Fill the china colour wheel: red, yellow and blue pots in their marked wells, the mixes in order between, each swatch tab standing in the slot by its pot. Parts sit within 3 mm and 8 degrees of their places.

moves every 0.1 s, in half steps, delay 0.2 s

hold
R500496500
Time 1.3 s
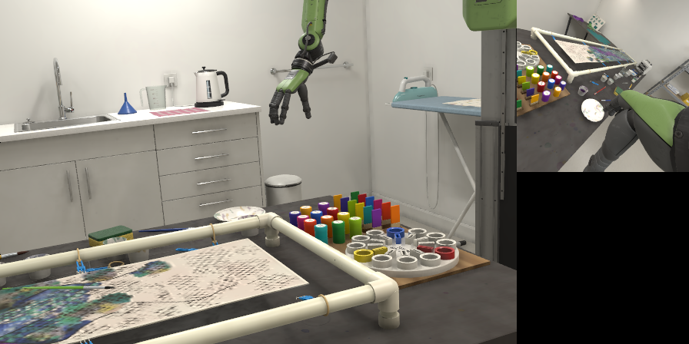C512 R524543667500600500426500433096t515488623i521606624m504606625r487607622e560435722

R500490500
R500488500
hold
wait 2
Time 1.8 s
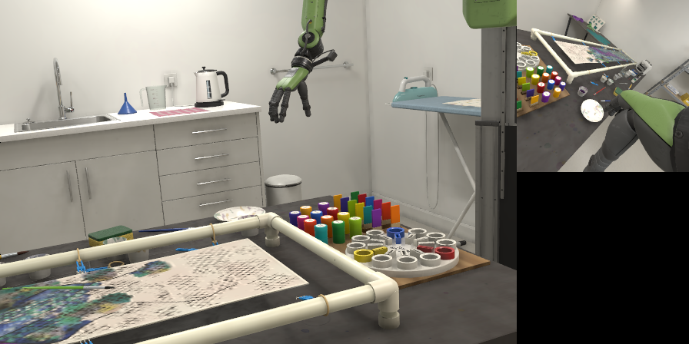C512 R524542667500600500426500433096t515488623i521606624m504606625r487607622e560434722

B500500502
B500500509
B499500519
B499500529
R500498496 B499500538
B498500547
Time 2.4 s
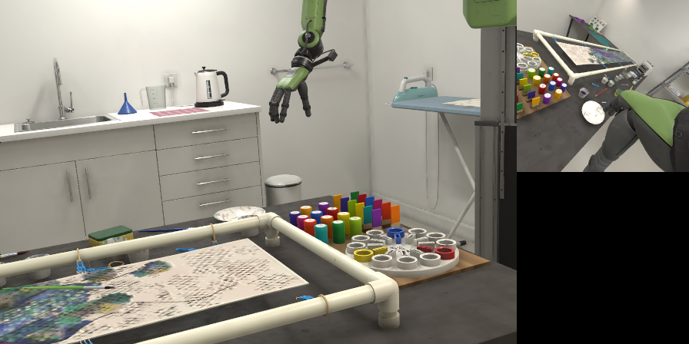C512 R524542662500600500428500430096t515488623i521606624m504606625r487607622e558434717

B498500555
B498500562
R503498499 B498500569
B497500574
B497500579
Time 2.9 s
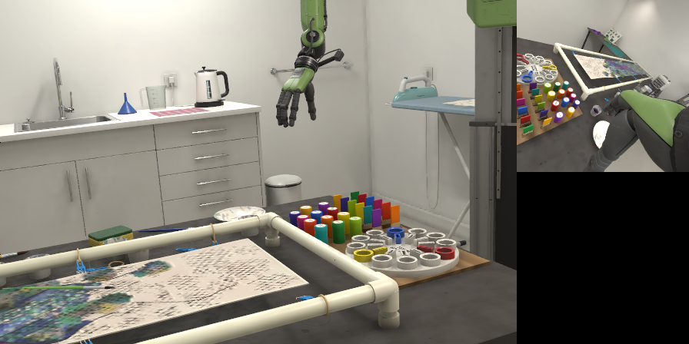C512 R528542634500600500443500418096t515488623i521606624m504606625r487607622e551433692

R501498498 B497500582
B497500584
B497500584
B497500584
B497500582
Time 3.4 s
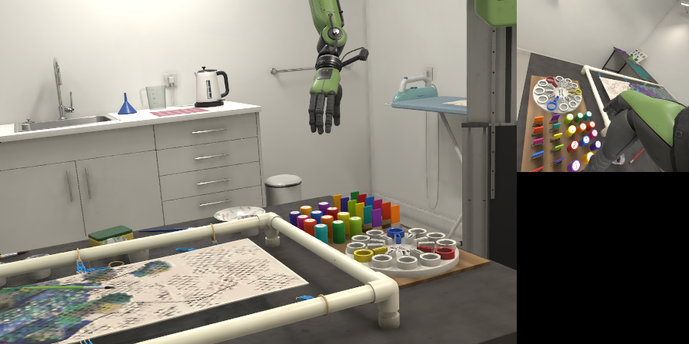C512 R546541593500600500469500405096t515488623i521606624m504606625r487607622e551433654

B497500579
B497500575
B497500571
B497500564
B498500557
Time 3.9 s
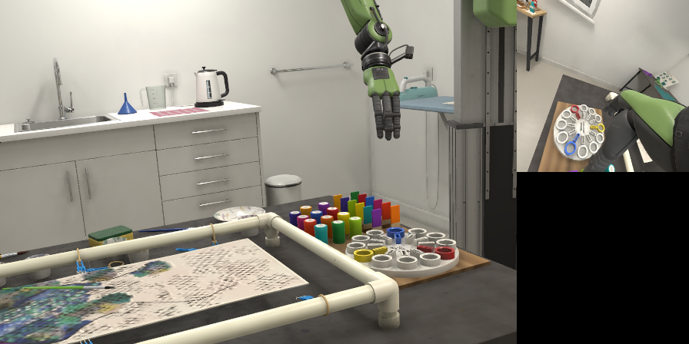C512 R574541559500600500497500400096t515488623i521606624m504606625r487607622e560433620

R499500502 B498500549
B499500540
B499500531
R499500502 B499500521
B499500512
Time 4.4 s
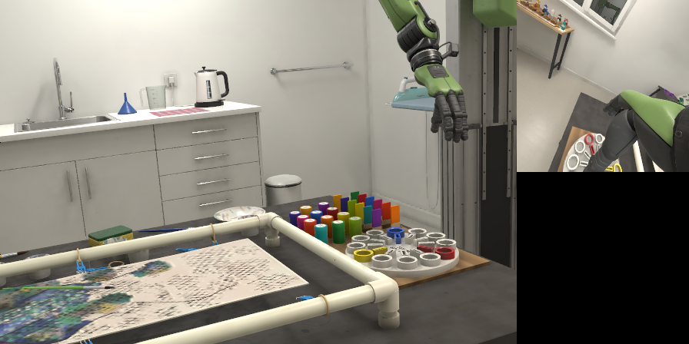C512 R596542543500600500516500401096t515488623i521606624m504606625r487607622e571433602

R498500503 B504500504
B515500500
B530500499
B545500498
B554500498
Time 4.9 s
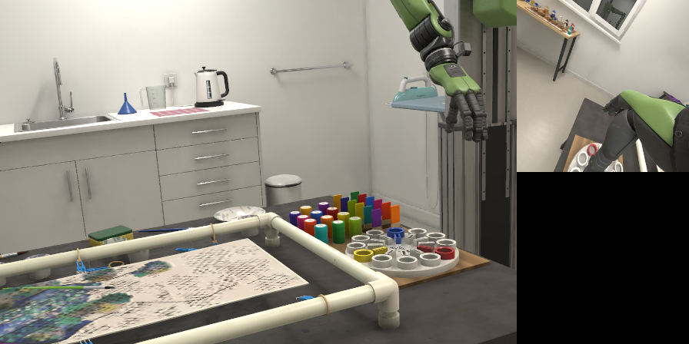C512 R600541538500600499519499402096t515488623i521606624m504606625r487607622e573434594

B557500499
B554500499
B547500499
B533500499
B517500500
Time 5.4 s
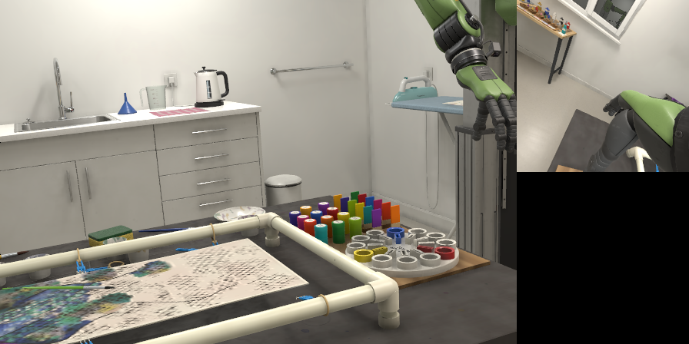C512 R606542510500600500519500402096t515488623i521606624m504606625r487607622e578434567

R498496506
hold
hold
hold
hold
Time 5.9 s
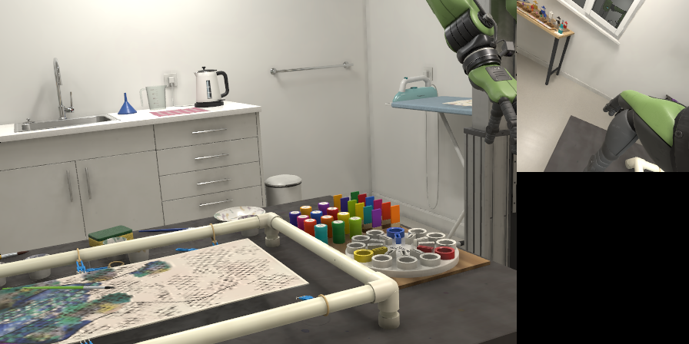C512 R606541504500600500519500402096t515488623i521606624m504606625r487607622e579434563

hold
hold
hold
hold
Ri499500500m500490500r500497501
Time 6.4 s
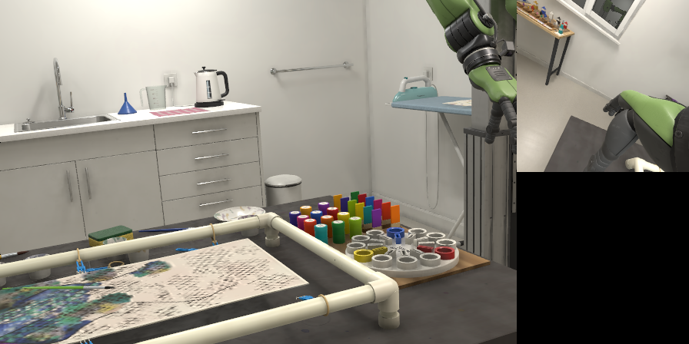C512 R607542504500600500519500402096t515488623i521606624m504606625r487607622e579434563

Ri497500500m500466493r500476499
Ri495500500m501446471r501442481
Ri495500500m502452457r502441455
Rm501475463r503464450
hold
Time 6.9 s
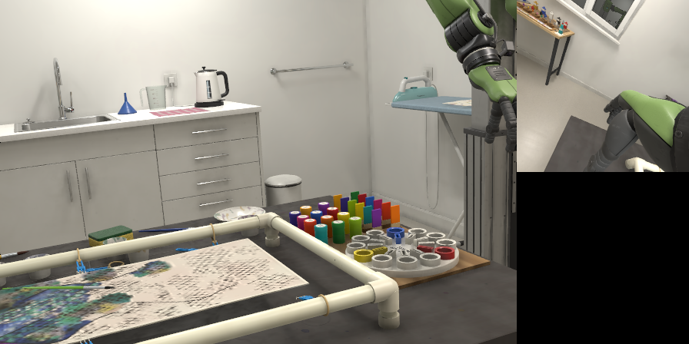C512 R607542504500600500519500402078t515488623i517605624m505558607r488560612e579434563

Rm501498493r501500487
Rm501500495r500500495
Rm500500496r500501497
hold
hold
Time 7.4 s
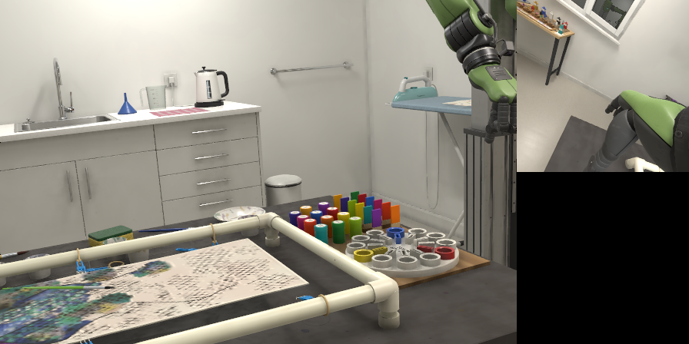C512 R607542504500600500519500402072t515488623i515605624m506544576r490540567e579434563

hold
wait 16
R491512511504498493500t500504501i500491502
R478524524510496488500t500512502i500483502
R465532537514494483500t500511501i500484501
R457534544514492478500t500512500i500489500
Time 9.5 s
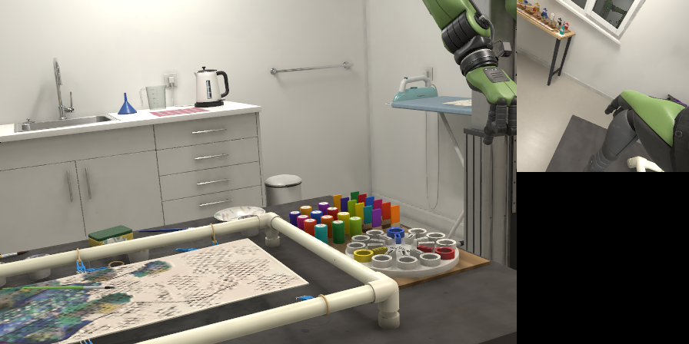C512 R605544506504600503520502402062t515493624i515596626m506544575r490540566e577436566

R453534551515492474500t500510500i500489500
R452528552515492474500t500511500i500488500
R451522554513492475500t500512500i500495500
R450518558511494476500t500510500i500496500
R447514564511494476500t500501500i500495500
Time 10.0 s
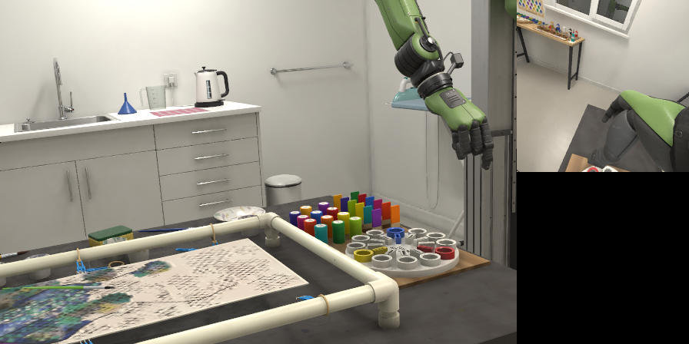C512 R593552520525595516528509405034t515511625i515578626m506544575r490540566e569446578

R444508569511494476500t501511499i502482497m500500497r500500498
R438504574508496477500t500503500i500499500m501500500r500499500
R435500579508498477500t500511498i500494498m500500499r500500499
R433498585509500479500t499498500i499508501m500500502r500500501
R432498587508504484500m500500501
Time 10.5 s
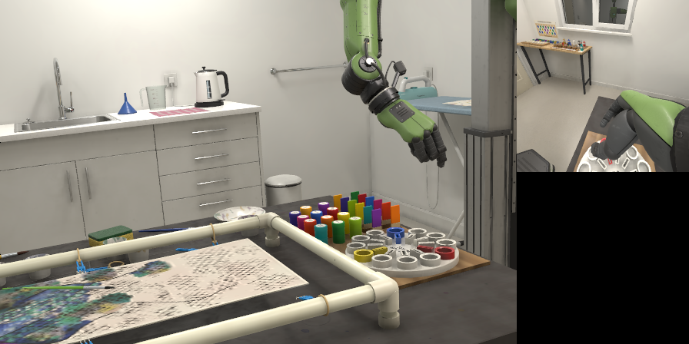C512 R579553538544586524534509406020t516521624i516569625m506543573r490540565e565455590

R431500589506508487500m500500501
R433500590504510491500
R434504591503512495500
R434510591503516499500
R434516591502520504500
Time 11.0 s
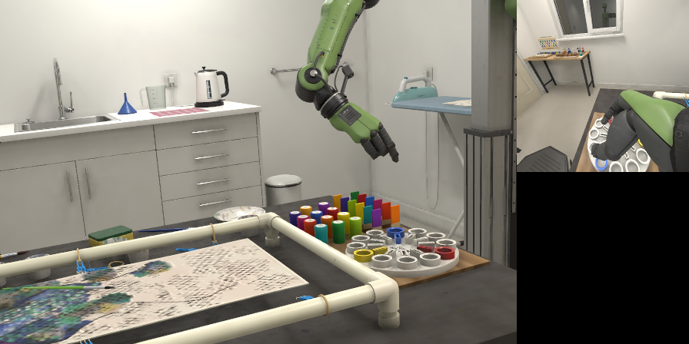C512 R561553561555580524528510404025t515519624i515574625m506543574r490540566e564463603

R435522589502524508500
R438530589500526512500
R442538586499528516500
R448548576498530518500
R458558566497532519500
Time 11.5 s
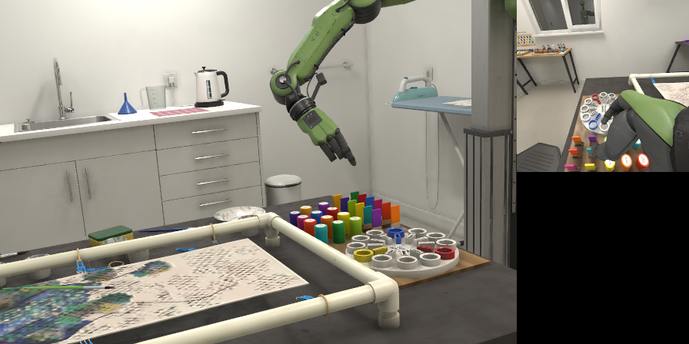C512 R544560585553584512505511401025t515519624i515575625m506543574r490540566e566471618

R469566549497532519500
R480570535497530519500
R490562520497524515500
R496548509498518511500
R499526502498510506500
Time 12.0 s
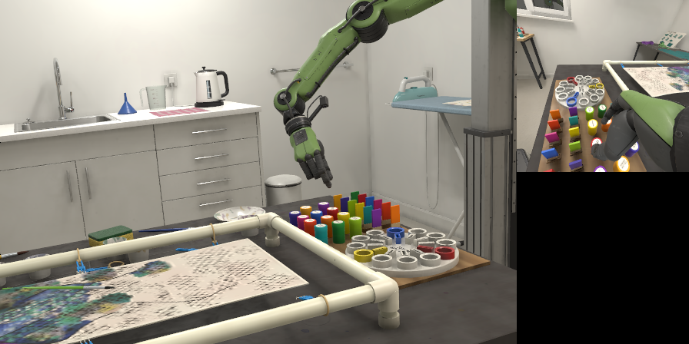C512 R537577596540592497477507403025t515519624i515575625m506543574r490540566e572483629

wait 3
R500500500
hold
hold
R506512490498500503500
R511524483497500508500
